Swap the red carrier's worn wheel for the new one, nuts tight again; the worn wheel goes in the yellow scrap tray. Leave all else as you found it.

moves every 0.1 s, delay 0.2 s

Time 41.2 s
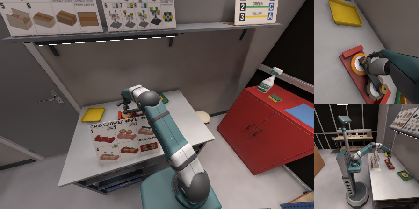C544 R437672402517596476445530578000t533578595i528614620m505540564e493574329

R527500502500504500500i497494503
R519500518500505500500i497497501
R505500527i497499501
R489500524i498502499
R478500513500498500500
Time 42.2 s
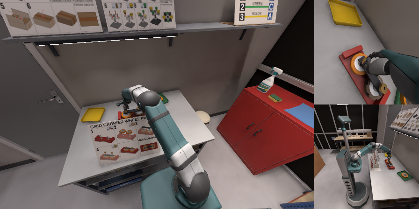C544 R438672404517596476446529579000t533578595i526613620m506540564e493574329

R528499501500504500500i497492504
R520500518499505500500i497496502
R506500527499504500500
R489500524500501500500i498500500
R478499514500498500500i498500499
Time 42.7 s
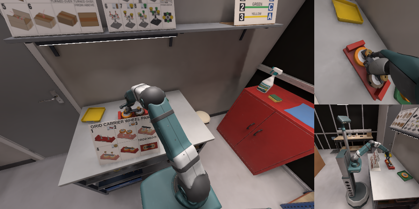C544 R445672399516596476448529580000t533578595i530606623m505540564e497568327

R476500496500496500500i500505498
R481500481500495500500
R495500472i503502499
R511500472i503497501
R523500484500501500500i501494502
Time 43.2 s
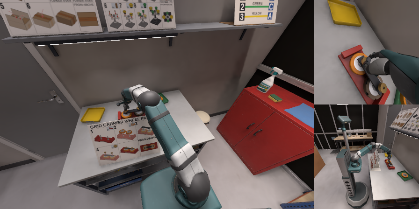C544 R438672404517595475446530579000t533578595i525612621m506540564e493574329

R528499500500504500500
R521500518500505500500i497495502
R509500529499505500500i494497502
R491501527499502500500i496501500
R478501516500499500500i497505499
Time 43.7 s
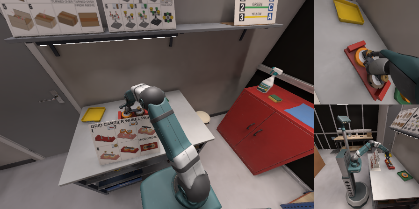C544 R445671399516596476447529580000t533578595i533605622m505540564e496568327

R476500496501496500500i498503499
R481500481501495500500i501504499
R496500472500497500500i501502500
R512500471
R526500482500502500500i501493503
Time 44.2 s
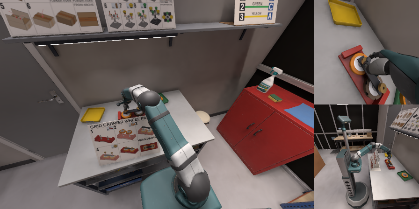C544 R437671403517596476445529578000t533578595i525614619m505540564e493574329

R532500498499504500500i499493503
R522501520499505500500i497496501
R507501530499504500500
R501501521i500499501
R501500507500501500500
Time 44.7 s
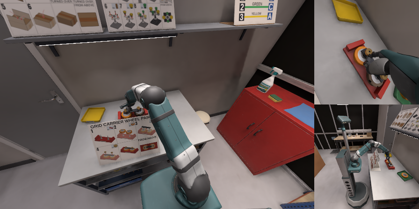C544 R446671399516596476448529580000t533578595i529611621m505540564e497568327

R501499500
hold
hold
R500500500i500500499
R498492501501499500500
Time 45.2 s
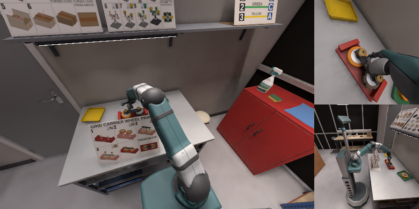C544 R446671404515596475450529581000t533578595i529610622m505540564e497571330

R494478502502499501500
R485478505506499504500
R473491510511497507500
R467504513512496508500
R469510513511497507500
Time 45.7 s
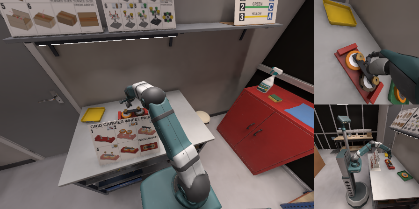C544 R443665406513597479448524582000t533578595i529610621m506540564e497569328

R479508508508498506500
R491503503
R498501500
hold
hold
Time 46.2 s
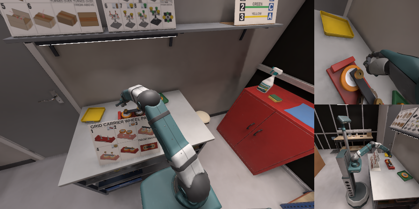C544 R430667411503600495443506582000t533578595i529610621m505540564e493573328

hold
hold
Rt499494508i498500501
Rt496472524i493498502m500501503
Rt491442531i490497502m501502507
Rt487425522i490496502m501501507
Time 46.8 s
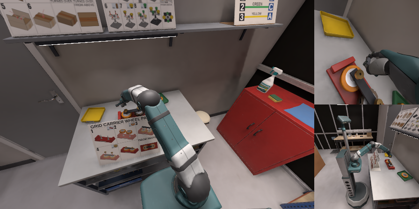C544 R430668411503600496443505582000t533575599i528610621m506540564e493573328

Rt485435506i492497501m501501506
Rt490460497i496498501m500502504
hold
hold
R500513501t499508501i500495502
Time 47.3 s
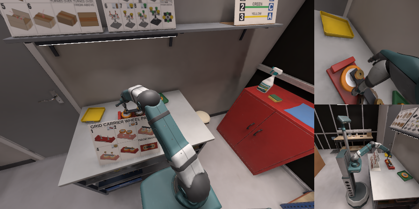C544 R430668411503600496443505582068t516491624i515606623m506543573e493573328

R500526501t499511501i500488501
R500528501t500513500i500488501
R500520500t500510496i500488496
R500510499t500511490i500489488
R500504499t500513483i500487482
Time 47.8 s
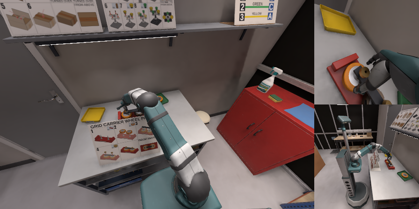C544 R430677412503600495443506582052t515501624i515592625m506544574e492577330

Ri500491486
Rt500504492i500497493
Rt500501499i500500501
Rt501503499i501495500
Rt501504499i501496500
hold
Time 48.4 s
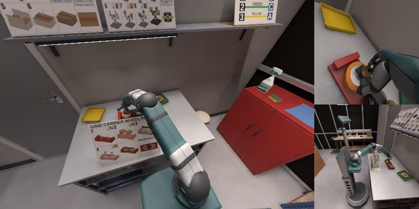C544 R430679411503600496443505582030t516515608i516578608m506544574e491578331

Rt500505499i500494499
hold
Ri500495500
Rt500502500i500495500
Ri501495500
